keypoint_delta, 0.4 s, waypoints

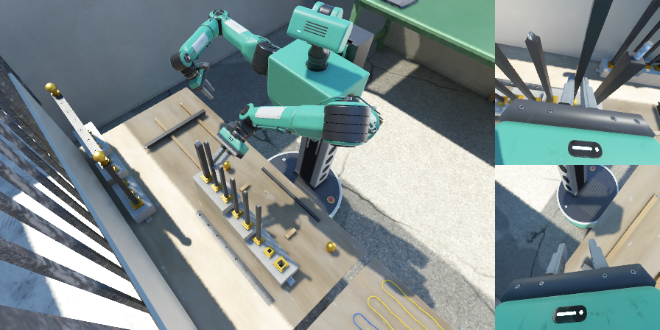R -208 965 1047, 50 87 -3, -7 0 -100, 40. L -141 827 545, -66 49 -57, -65 1 76, 12. Base. Camera 1121, -3 84 55, 100 3 0

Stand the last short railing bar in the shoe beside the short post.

R500500500 L500509501508499490493499508 B500500500
